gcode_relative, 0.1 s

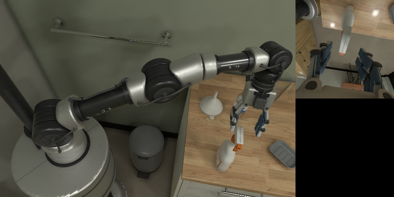R 520 -388 315, -31 -21 -93, 57 -82 0, 72. Camera 0 -473 1069, 38 43 -82, 75 -66 0

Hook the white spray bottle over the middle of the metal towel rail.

G4 P0
